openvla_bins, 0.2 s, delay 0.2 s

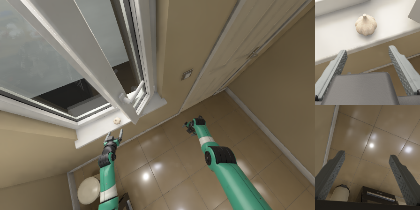R 242 204 838, 0 40 92, 70 65 -28, 80. L -301 196 756, -18 -34 92, 97 -23 10, 75. Base. Head -8 66. Camera 1831, 0 -40 -92

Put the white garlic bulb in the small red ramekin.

128 128 128 128 128 128 255 122 108 140 117 129 127 208 128 128 128 128 128
